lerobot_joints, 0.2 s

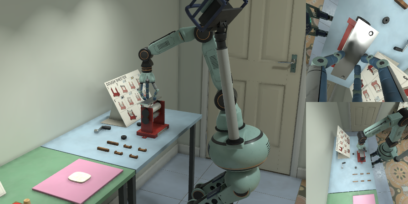R joints -3 4 104 0 64 12, 407 22 208, -3 1 -100, 99 -16 -3, 37, tips 0 -42 148, 15 11 147, -16 11 147. Torso joints 191. Base. Camera -283 1997 835, 30 -91 -30, -95 -31 -1
{"j1.pos": -2.6, "j2.pos": 3.9, "j3.pos": 103.6, "j4.pos": 0.4, "j5.pos": 63.8, "j6.pos": 11.8, "grip.pos": 26, "thumb_x.pos": 0.0, "thumb_y.pos": -42.1, "thumb_z.pos": 148.4, "index_x.pos": 15.0, "index_y.pos": 10.7, "index_z.pos": 147.3, "middle_x.pos": -15.5, "middle_y.pos": 10.8, "middle_z.pos": 146.9, "t1.pos": 191.2, "forward.pos": 0.0, "left.pos": 0.0, "turn_left.pos": 0.0}

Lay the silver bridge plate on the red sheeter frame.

{"j1.pos": -2.6, "j2.pos": 4.4, "j3.pos": 104.4, "j4.pos": 0.4, "j5.pos": 62.4, "j6.pos": 11.8, "grip.pos": 16, "thumb_x.pos": 0.0, "thumb_y.pos": -24.6, "thumb_z.pos": 144.7, "index_x.pos": 13.9, "index_y.pos": -0.4, "index_z.pos": 144.4, "middle_x.pos": -14.4, "middle_y.pos": -0.3, "middle_z.pos": 144.0, "t1.pos": 191.2, "forward.pos": 0.1, "left.pos": 0.2, "turn_left.pos": 0.0}
